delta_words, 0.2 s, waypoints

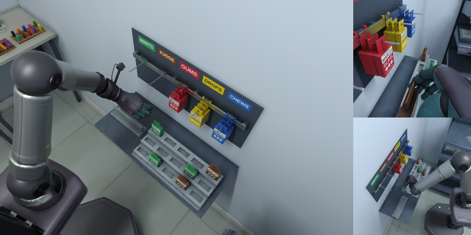R -103 851 630, 35 84 42, 77 0 -64, 53, tips 15 12 124, 21 80 126, 4 80 126, -13 75 122, -27 76 109. Base. Camera 1144, 4 83 56, 100 -4 0

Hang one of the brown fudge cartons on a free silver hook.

R left 1 up 29 away 43 tipaway 0 close 15t500509499i500496500m500496500r500500500l500500500
